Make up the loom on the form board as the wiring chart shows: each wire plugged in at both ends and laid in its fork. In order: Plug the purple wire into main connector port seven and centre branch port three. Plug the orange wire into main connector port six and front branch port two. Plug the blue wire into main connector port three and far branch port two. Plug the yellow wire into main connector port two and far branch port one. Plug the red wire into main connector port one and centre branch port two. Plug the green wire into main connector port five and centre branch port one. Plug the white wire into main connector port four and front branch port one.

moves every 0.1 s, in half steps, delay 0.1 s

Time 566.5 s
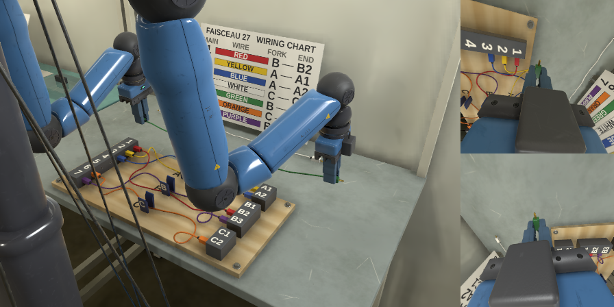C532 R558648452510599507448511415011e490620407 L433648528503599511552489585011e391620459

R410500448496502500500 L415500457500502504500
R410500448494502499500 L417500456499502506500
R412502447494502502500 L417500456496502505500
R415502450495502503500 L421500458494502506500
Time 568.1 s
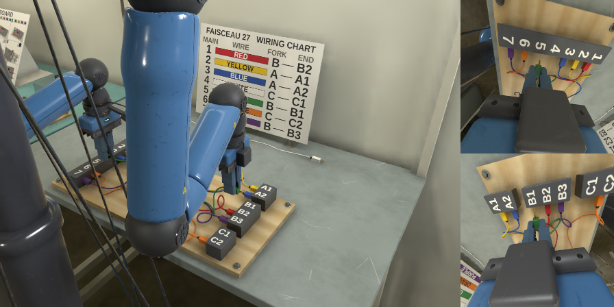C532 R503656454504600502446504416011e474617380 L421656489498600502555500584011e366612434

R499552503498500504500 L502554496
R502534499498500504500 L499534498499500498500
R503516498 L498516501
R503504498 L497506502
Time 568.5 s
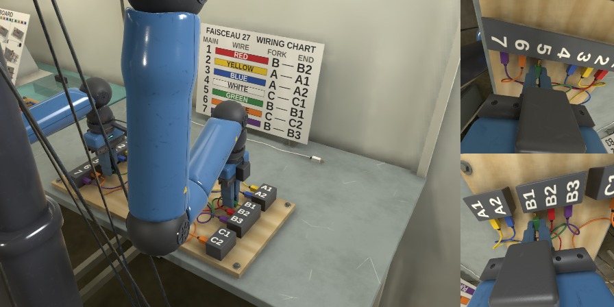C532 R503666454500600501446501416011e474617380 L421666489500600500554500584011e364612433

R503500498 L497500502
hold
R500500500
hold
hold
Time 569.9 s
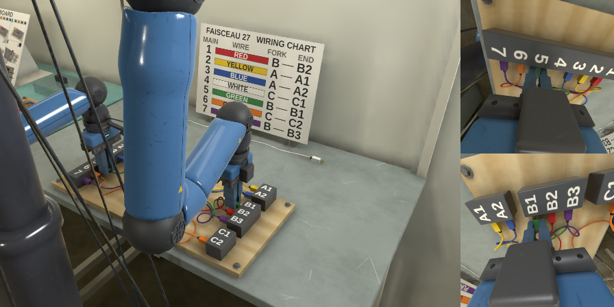C532 R504666454497600501446500416011e472617381 L418666491501600499554500584011e366611430

R503502498498500497500 L505500497501500502500
hold
hold
hold
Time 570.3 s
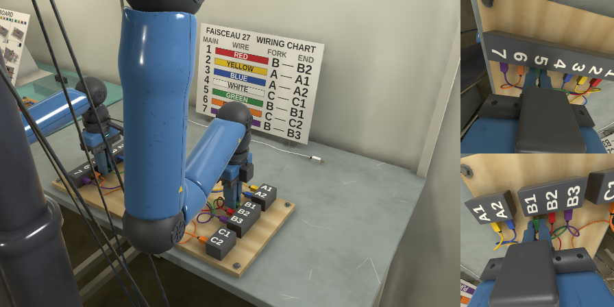C532 R504666454498600501446500416011e473617381 L418666491500600500554500584011e366611431

hold
hold
R503500498498502497500
R502500499497502495500 L503498498500500500500
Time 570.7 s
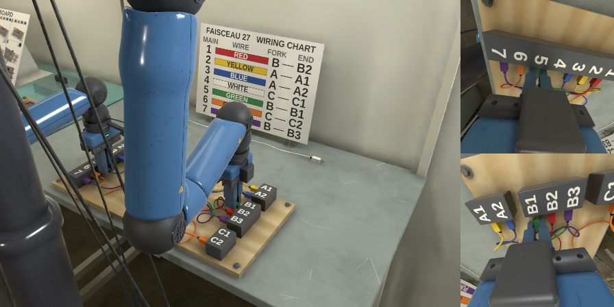C532 R504666454498600501446500416011e473617381 L418666491500600500554500584011e366611431

R500500500 L502498499
R498500501499500498500 L498498501
R496500500501500497500 L497498502
L493498504
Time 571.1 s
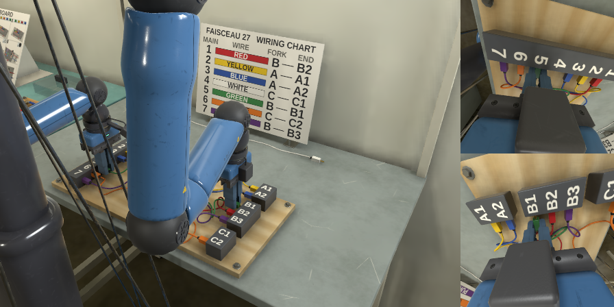C532 R504666454501600499446500416011e474617381 L418666491500600500554500584011e367611430

L492500505
hold
hold
hold
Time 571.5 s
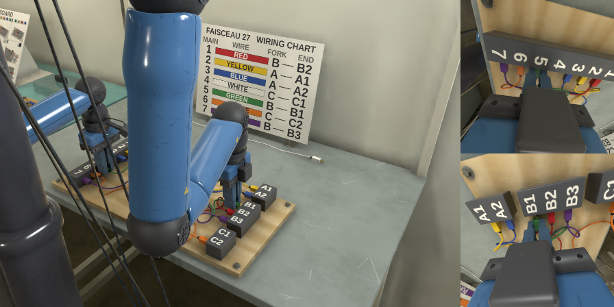C532 R504666454502600500446501416011e474617380 L418666491501600500554500584011e367611429

hold
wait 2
R497498502
R496498505
hold
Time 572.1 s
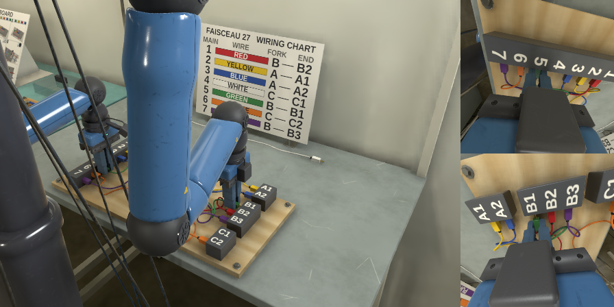C532 R504666454502600500446501416011e474617380 L418666491501600500554500584011e367611429

R498500501
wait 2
R499498498
R501498497498500501500
R502498496
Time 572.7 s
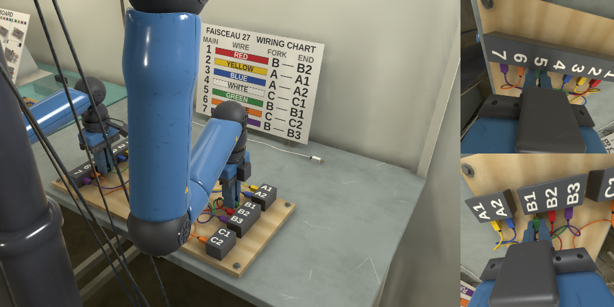C532 R504666454502600500446501416011e474617381 L418666491501600500554500584011e367611429

R507498496
R508498495
R510500494
R515500490 L495500503
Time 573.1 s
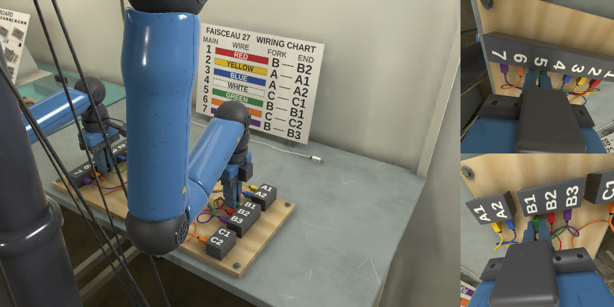C532 R504665454500600500446500416011e473617381 L418666491501600499554500584011e367611429

R519500488
R502500499500500500500 L502500499500500500500
R502500499498500497500
R503500498498500497500
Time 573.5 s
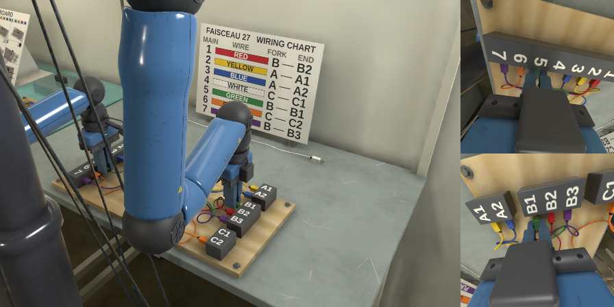C532 R504665454498600501446500416011e473617381 L418666491502600499554500584011e367611430

hold
hold
hold
R504500500499500498500
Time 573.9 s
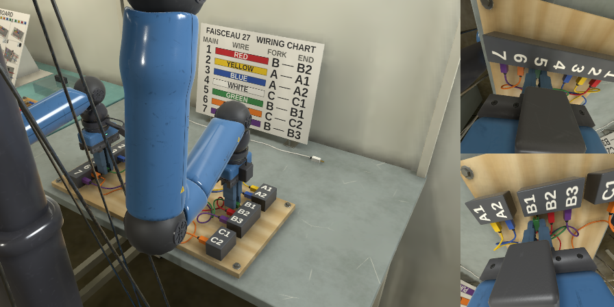C532 R504665454499600500446500416011e473617381 L418666491501600499554500584011e367611429

R501500502498500497500
R499500506500500496500
hold
hold
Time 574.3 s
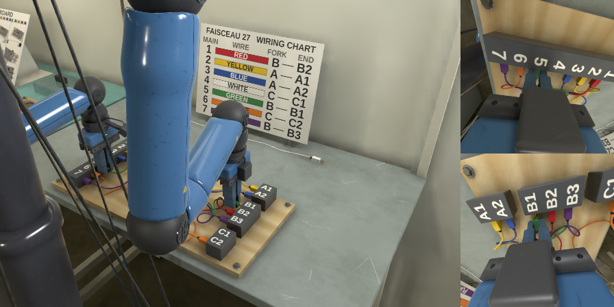C532 R504665454502600499446500416011e474617381 L418666491501600499554500584011e367611429

hold
hold
hold
R503502498
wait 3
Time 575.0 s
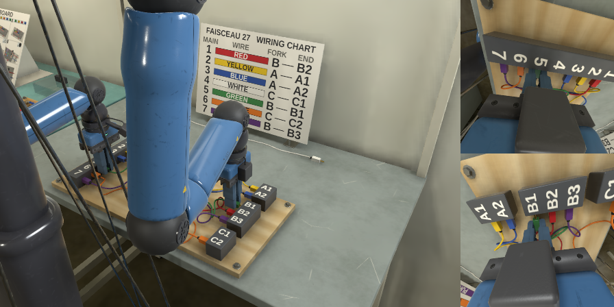C532 R504666454502600499446500416011e474617381 L418666491501600499554500584011e367611430

hold
R501502497501500502500
R504502495
R507500493
R510500494
R513500491
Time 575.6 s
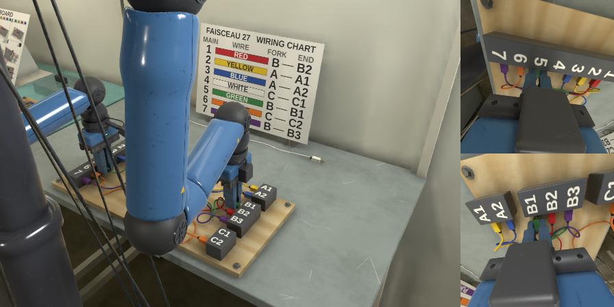C532 R504666454500600501446500416011e473617381 L418666491502600499554500584011e367611430

R517500489
R520500487
R524502485
R505502497498500497500 L503498498
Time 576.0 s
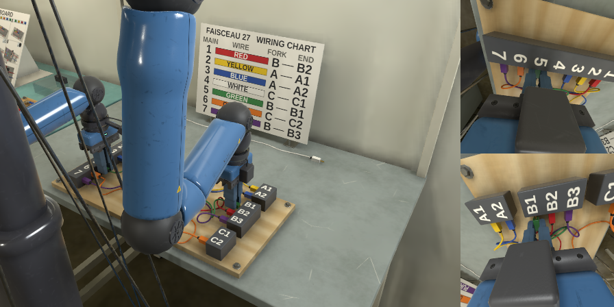C532 R504666454498600502446500416011e472617381 L418666491502600499554500584011e367611430

hold
hold
R503498498
R502496499499502498500
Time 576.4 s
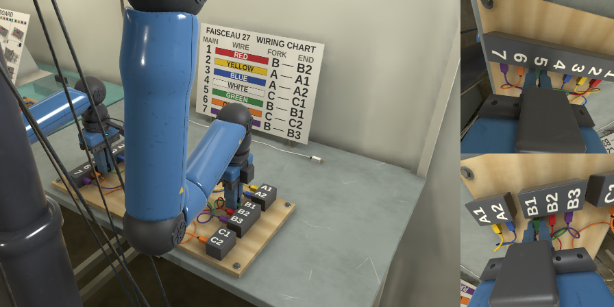C532 R505666453499600501446500416011e473617380 L418666491501600499554500584011e367611430

hold
R500496500498502497500
R495496503495502496500
R492494505
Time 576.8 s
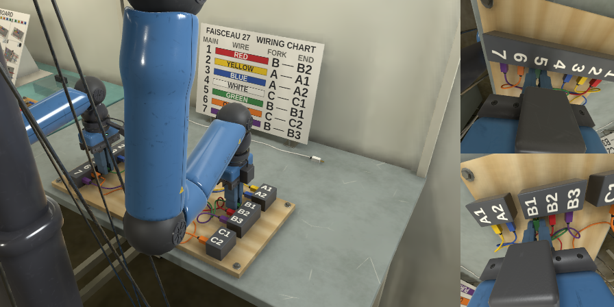C532 R505666454500600500445500416011e474617381 L418666491501600499554500584011e367611430

hold
hold
hold
hold
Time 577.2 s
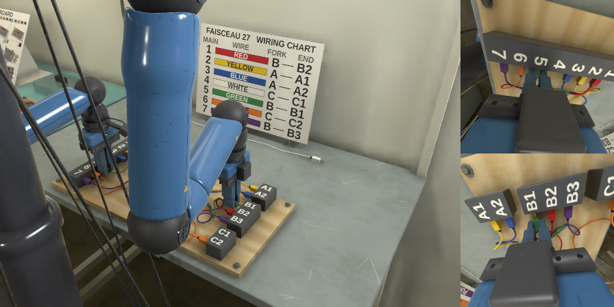C532 R504666454501600499445499416011e474617381 L418666491501600499554500584011e367611430

R502502499
R503502498503500501500
R507500496
R508500495
R510500494
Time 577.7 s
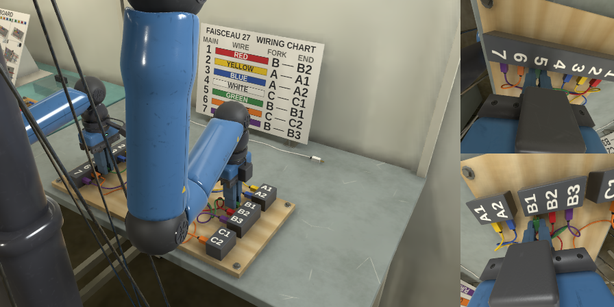C532 R505666454501600500445500416011e473617381 L418666491501600499554500584011e367611430

R512500492
R515500490
R519500488
R524502485
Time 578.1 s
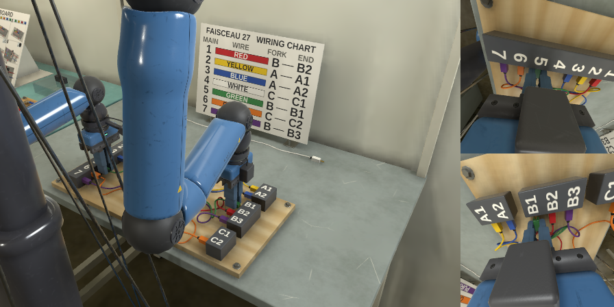C532 R505666454498600501446500416011e472617381 L418666491502600499554500584011e367611430

R503500498499500498500 L503498498
R503502498497500495500 L503498498501500502500
hold
hold
